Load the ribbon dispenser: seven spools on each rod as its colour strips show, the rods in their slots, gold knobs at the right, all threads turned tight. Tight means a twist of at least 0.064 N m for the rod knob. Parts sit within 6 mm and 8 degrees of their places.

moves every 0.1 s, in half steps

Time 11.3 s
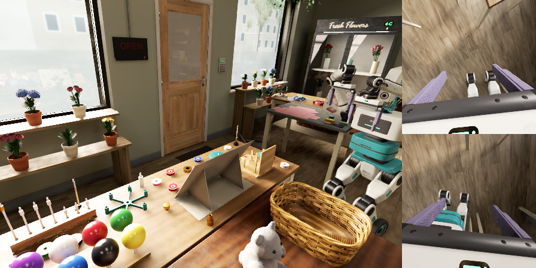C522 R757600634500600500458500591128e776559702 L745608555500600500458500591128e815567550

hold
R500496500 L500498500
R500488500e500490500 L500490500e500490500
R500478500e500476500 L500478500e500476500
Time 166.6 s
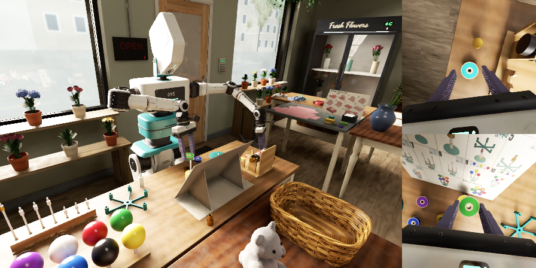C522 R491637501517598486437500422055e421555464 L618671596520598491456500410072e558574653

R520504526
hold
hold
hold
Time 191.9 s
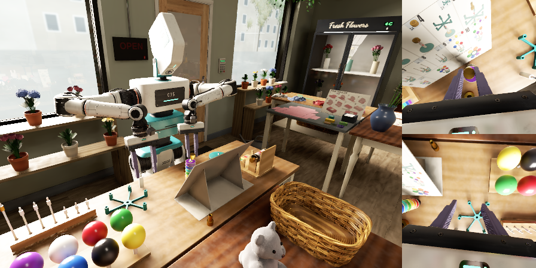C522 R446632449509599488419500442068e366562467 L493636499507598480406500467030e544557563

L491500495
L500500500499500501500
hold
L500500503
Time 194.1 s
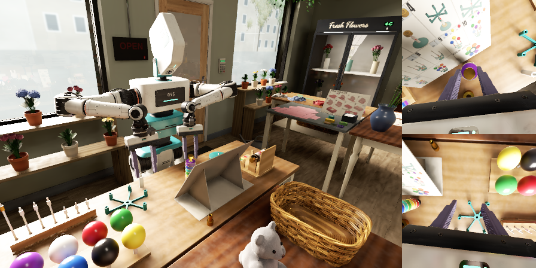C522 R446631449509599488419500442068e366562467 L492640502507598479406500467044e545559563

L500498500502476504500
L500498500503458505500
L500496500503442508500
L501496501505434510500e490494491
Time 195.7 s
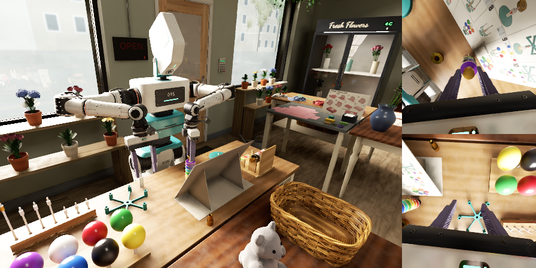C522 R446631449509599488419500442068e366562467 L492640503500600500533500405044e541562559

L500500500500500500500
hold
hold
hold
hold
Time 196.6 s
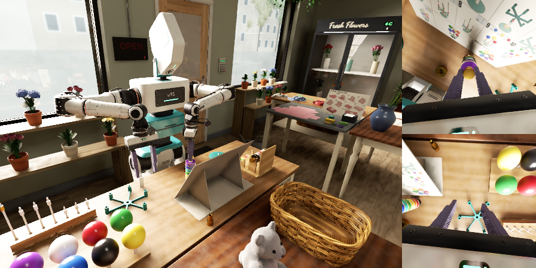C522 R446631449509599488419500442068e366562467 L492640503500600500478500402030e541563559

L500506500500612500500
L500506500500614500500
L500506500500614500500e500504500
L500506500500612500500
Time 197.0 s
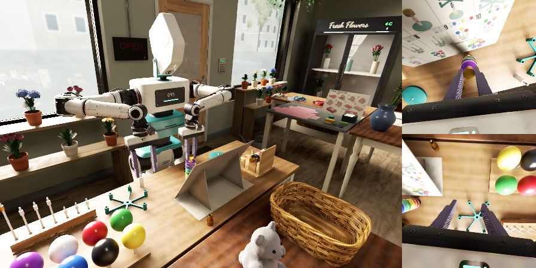C522 R446631449509599488419500442068e366562467 L492640503499600500418499443030e542564559

L500506500500612500500
L500506500500612500500
L500506500500612500500e500504500
Re500492500 L500506500500612500500
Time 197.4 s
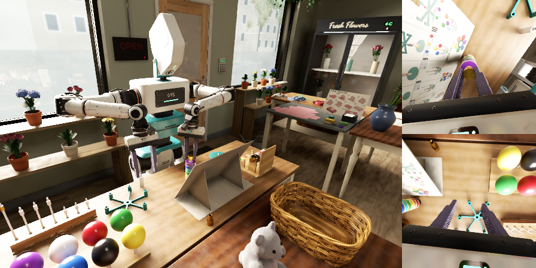C522 R446631449509599488419500442068e366563467 L492640503499600500406499534030e542566559

L500506500500614500500
L500506500500614500500
L500506500500612500500
L500506500500612500500
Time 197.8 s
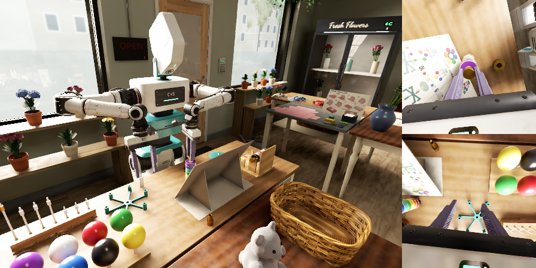C522 R446631449509599488419500442068e366561467 L492640503500600501463499593030e541567559

L501506501499612499500e503504503
L501506501499614499500
L501506499500614500500
L501506499500612500500e501502501
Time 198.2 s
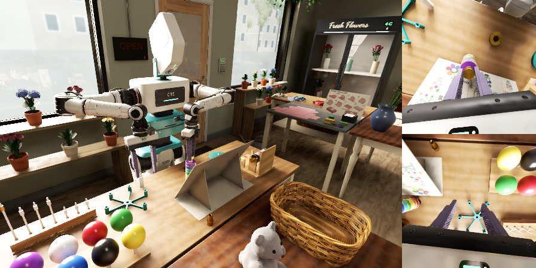C522 R446631449509599488419500442068e366561467 L492641503500600501546499589030e542568559

L501506499500612500500
L501506499500612500500
L501506499500612500500
L500506500500614500500e501504501
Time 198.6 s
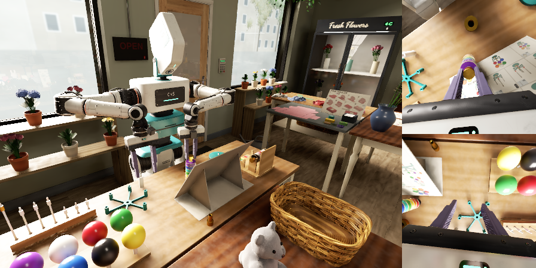C522 R446631449509599488419500442068e366561467 L492641503501600500597499525030e542569559

L500506500499614501500
L500506500499608501514
L500506500500586500500e500500500
L500506500500560500500
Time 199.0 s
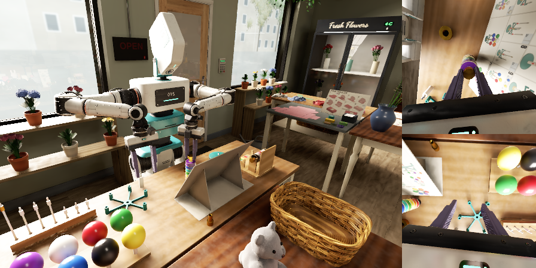C522 R446631449509599488419500442068e366561467 L492641503501600500589499455041e542569559

L500506500500532500500
hold
hold
hold
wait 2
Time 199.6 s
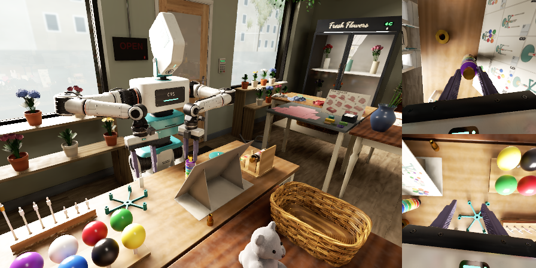C522 R446631449509599488419500442068e366561467 L492641503500600500585499447044e542569559

L501498499500464500500
L501496499500426500500
L500498500500402500500e499496499
L500500500500390500500
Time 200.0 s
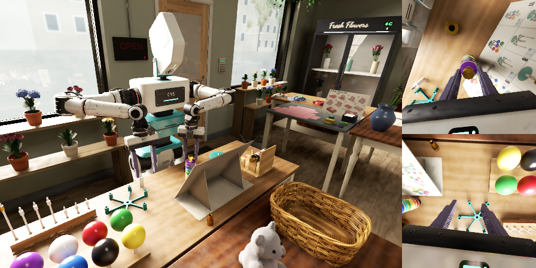C522 R446631449509599488419500442068e366561467 L492641503501600500600499492044e542569559

L500500500500384500500e499496499
L499500501500384500500
L500500500500384500500e499496499
L500500500500384500500
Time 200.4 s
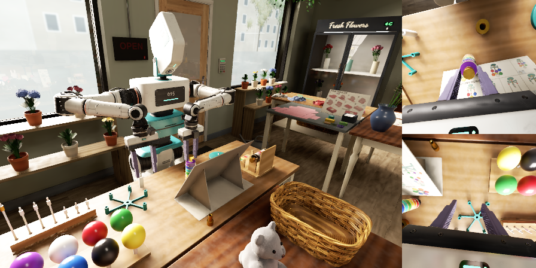C522 R446631449509599488419500442068e366561467 L492641503500600500570499571044e542568559

L500500500500384500500e499496499
L500500500500384500500
L500500500500384500500e499494499
L500500500500384500500
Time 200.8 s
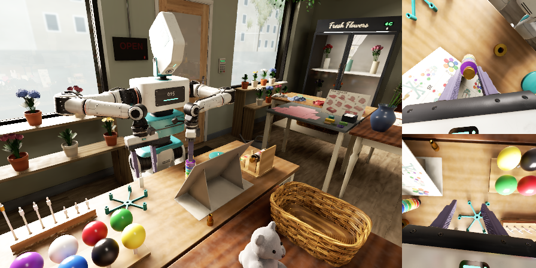C522 R446631449509599488419500442068e366561467 L492641503500600501489499599044e542568559

L500500500500386500500
L500500500500386500500e499494499
L500500500500384500500
L500500500500384500500
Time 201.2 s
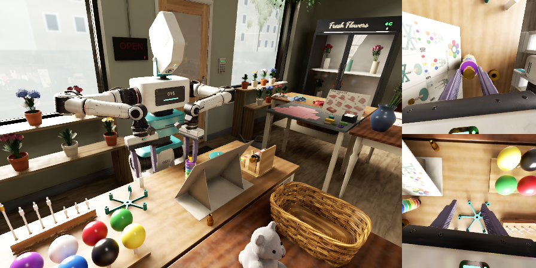C522 R446631449509599488419500442068e366561467 L492641503500600500417500556044e542567559

L500500500500384500500e499490501
L500498500500384500500
L500498500500384500500
L500498500501384501500
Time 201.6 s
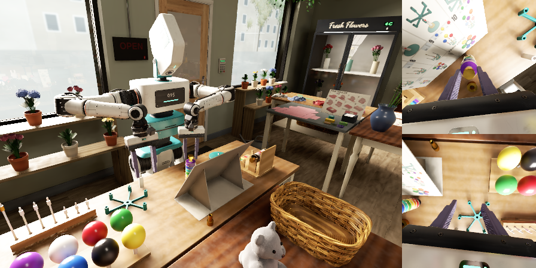C522 R446631449509599488419500442068e366562467 L492641503500600500404500471044e542565559

L500502500501384501500e500492500
L500502500500384500500
L500500500500384500500
L499500501500384500500e500490503
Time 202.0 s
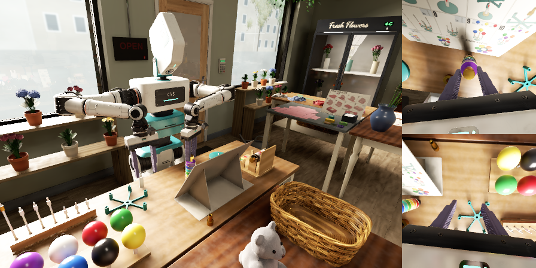C522 R446631449509599488419500442068e366561467 L492641503500600500461500408044e541564559

L500500500500384500500
L500500500500390500479
L500500500500412500500
L500500500500438500500
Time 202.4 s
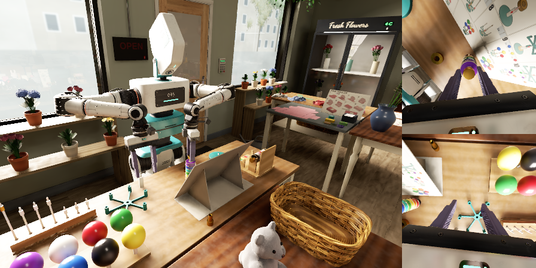C522 R446631449509599488419500442068e366562467 L492641503500600500538500408044e541562559

L500500500500468500500
hold
hold
hold
hold
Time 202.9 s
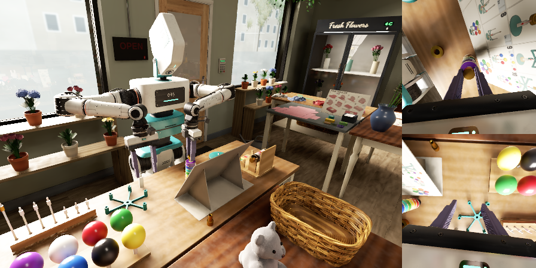C522 R446631449509599488419500442068e366562467 L492641503500600500551500414030e541562559

L500502500500536500500e500496500
L500504500500574500500
L500504500500598500500
L500504500500610500500
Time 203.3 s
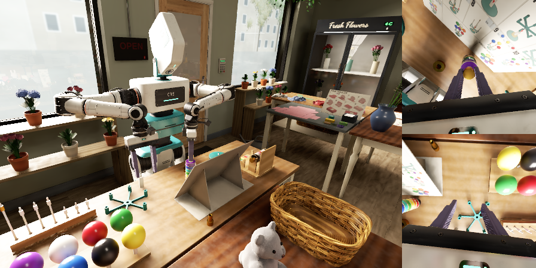C522 R446631449509599488419500442068e366561467 L492641503500600500496500400030e541563559

L500504500500614500500e503506503
L500504500500616500500
L500504500500616500500
L500504500500616500500e501510499
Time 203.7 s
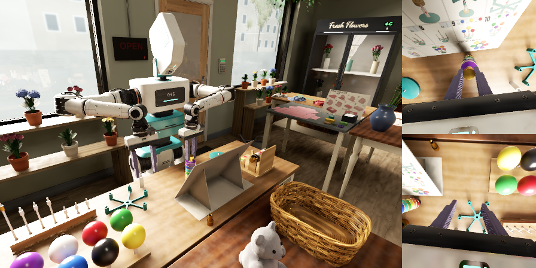C522 R446631449509599488419500442068e366562467 L492641503500600500421500439030e541565559

L500504500500616500500
L500504500500616500500
L500504500500616500500e499506499
L500504500500616500500
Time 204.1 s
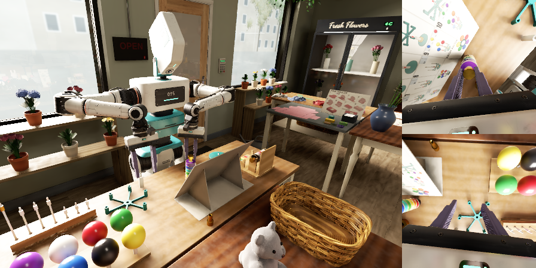C522 R446632449509599488419500442068e366561467 L492641503500600500403500523030e542566559

L500504500500616500500
L500504500500616500500e500504500
L500504500500616500500
L500504500500616500500
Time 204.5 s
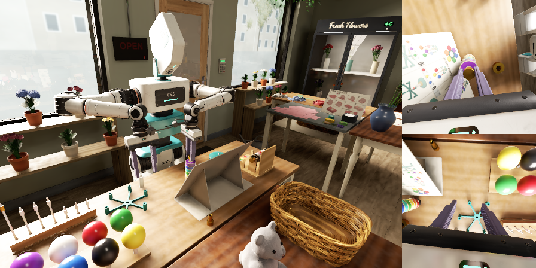C522 R446631449509599488419500442068e366562467 L492641503500600500456500590030e542567559

L501504501500616500500e501502501
L501504501500614500500
L500504500500614500500
L500504500501616499500
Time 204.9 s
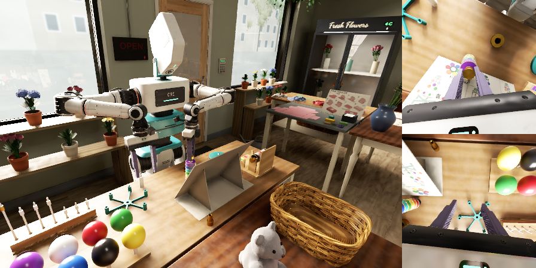C522 R446631449509599488419500442068e366562467 L492641503500600500540500592030e542568559

L501504499500616500500e500502500
L503504500500616500500
L501504501500616500500
L500504500500616500500e501504501
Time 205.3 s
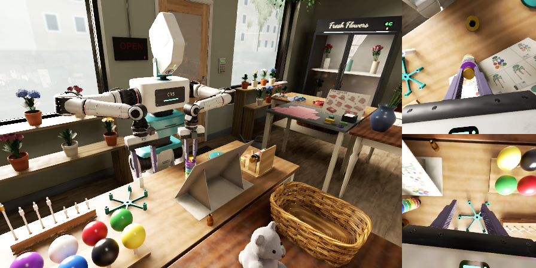C522 R446631449509599488419500442068e366561467 L492641503500600500596500527030e542569559

L501504499500616500500
L500504500500612500514
L500504500499588499500e500500500
L500504500499560499500
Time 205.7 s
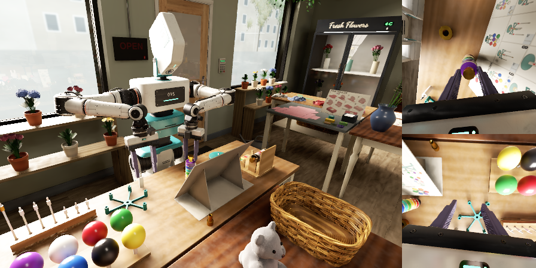C522 R446632449509599488419500442068e366561467 L492642503501600500590499456044e542569559

L500502500500532500500
L500500500
hold
hold
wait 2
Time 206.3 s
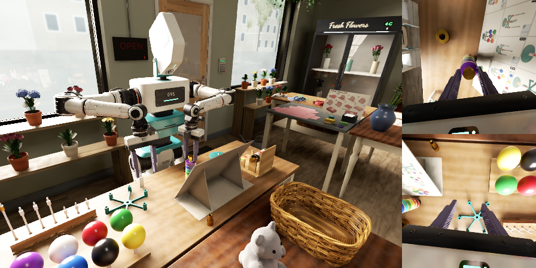C522 R446631449509599488419500442068e366561467 L492642503500600500585500448044e542569559

L500498500500464500500
L500498500500426500500
L500498500500402500500e499496499
L500500500500390500500
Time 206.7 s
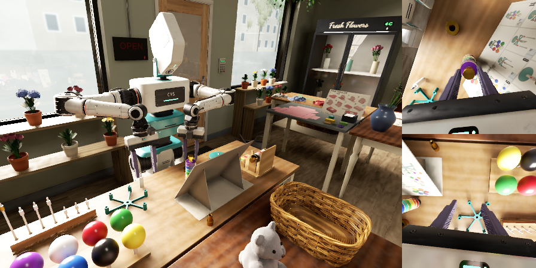C522 R446631449509599488419500442068e366561467 L492641503500600500600500492044e542569559

L500500500500384500500e499494499
L500500500500384500500
L500500500500384500500
L500500500500384500500e499496499
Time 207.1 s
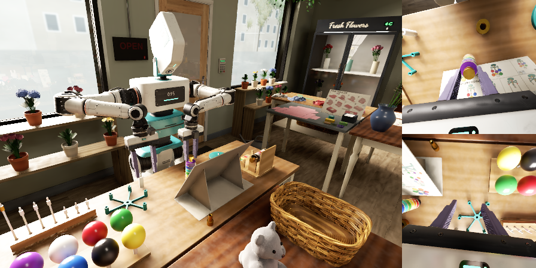C522 R446631449509599488419500442068e366561467 L492641503500600500570500572044e542569559

L500500500500384500500
L500500500500386500500e499494499
L501500501500386500500
L500500500500384500500e499494499
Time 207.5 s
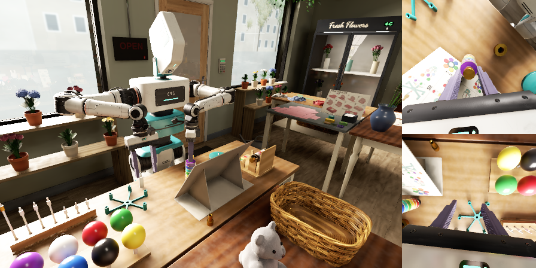C522 R446631449509599488419500442068e366561467 L492641503500600500490500599044e542568559

L500500500500384500500
L500500500500384500500
L500500500500384500500e499494499
Re503504500 L500500500500384500500
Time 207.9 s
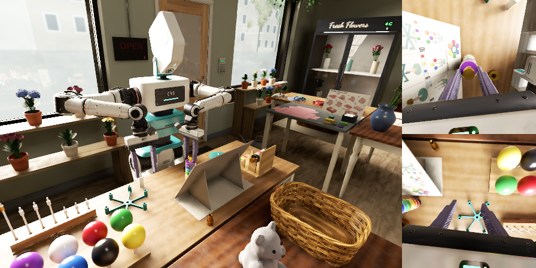C522 R446631449509599488419500442068e366561467 L492641503500600500417500555044e542567559

L500498500500384500500e499488501
L500500500501384501500
L500498500500384500500
L499500501500384500500
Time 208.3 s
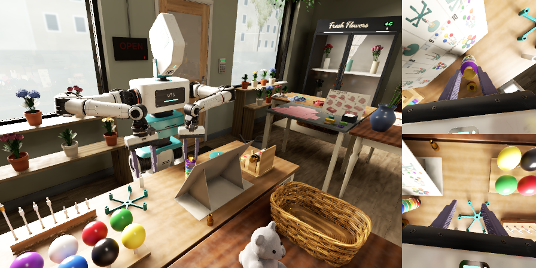C522 R446631449509599488419500442068e366562467 L492641503500600500404500471044e541565559

L500500500500386500500e499492499
L500500500500386500500
L500500500499384501500e499492499
L500502500499384501500
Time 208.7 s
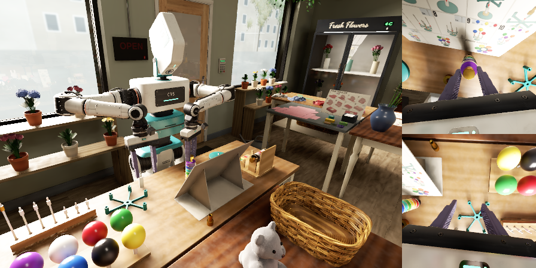C522 R446631449509599488419500442068e366561467 L492641503500600500461500408044e541564559

L500500500500384500500e500486503
L500500500500388500479
L501498499500410500500
L500500500500440500500
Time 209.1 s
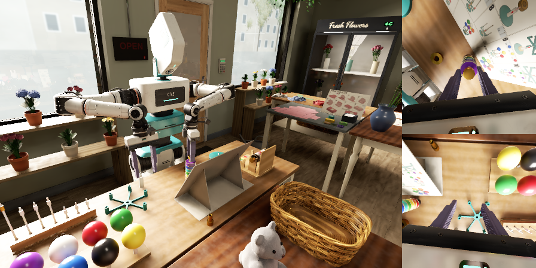C522 R446631449509599488419500442068e366561467 L492641503500600500539500408043e541562559

L500500500500468500500
hold
hold
hold
hold
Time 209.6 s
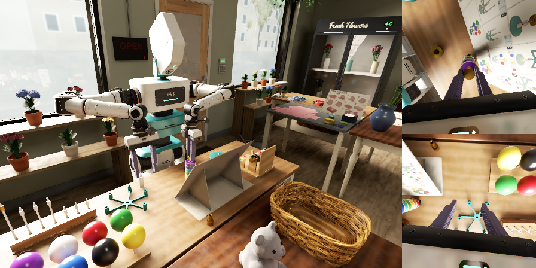C522 R446631449509599488419500442068e366561467 L492641503500600500552500414030e541562559

L500502500500538500500
L500506500500576500500e503504503
L500506500500598500500
L500506500501610501500
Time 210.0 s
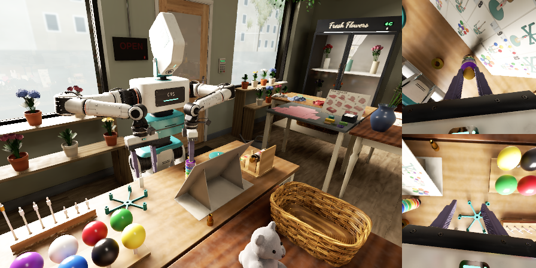C522 R446631449509599488419500442068e366561467 L492641503500600499507499400030e541562559

L500506500501616501500e501512499
L499506501500616500500
L499506501500616500500
L500506500501616499500e499506499
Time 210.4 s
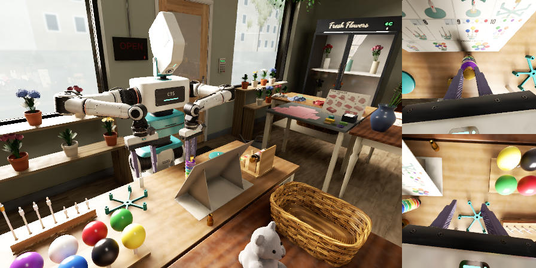C522 R446631449509599488419500442068e366561467 L492641503500600499428499431030e542565559

L500506500501616499500
L501506501500618500500
L501506501500618500500
L501506501501616499500e500504500
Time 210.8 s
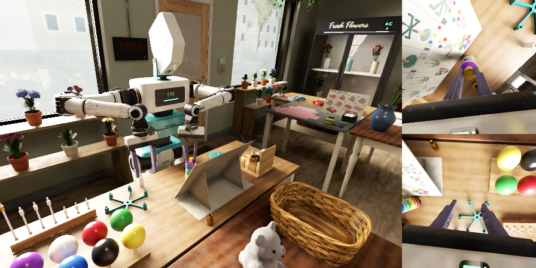C522 R446631449509599488419500442068e366561467 L492641503499600500401499512030e542566559

L500506500501616499500
L500506500501616499500
L501506501500616500500e501502501
L501506501500618500500
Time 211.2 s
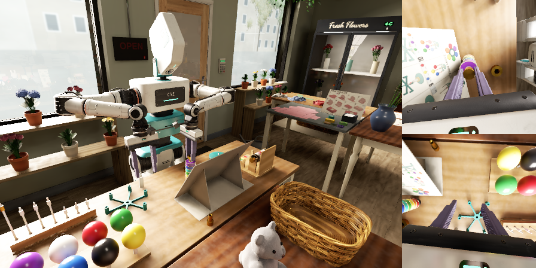C522 R446631449509599488419500442068e366561467 L492641503500600501446499584030e542567559

L503506500499618499500
L501506499499616499500
L501506499500616500500e500502500
L501506499500616500500
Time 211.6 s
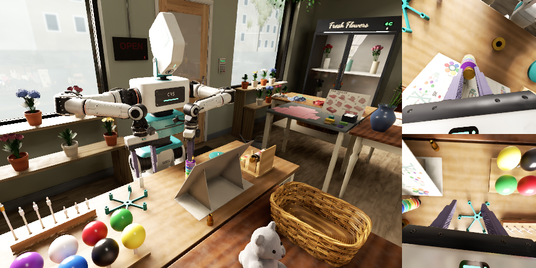C522 R446631449509599488419500442068e366561467 L492641503500600501531499595030e541568558

L501506499499616499500
L500506500497616500500
L501506499499616501500e503502503
L501506499500618500500
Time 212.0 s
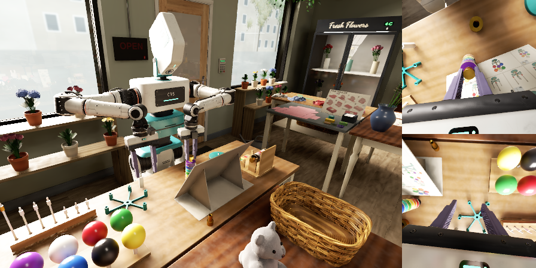C522 R446631449509599488419500442068e366561467 L492641503501600500593499537030e542568559

L500506500500618500500
L500506500500612500514
L500506500500590500500e501502501
L500506500500562500500
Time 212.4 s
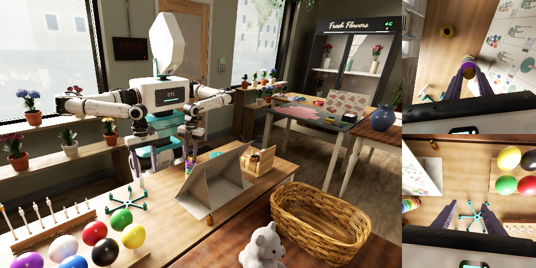C522 R446631449509599488419500442068e366561467 L492642503501600500591499459044e542569559

L501502499500532500500
hold
hold
hold
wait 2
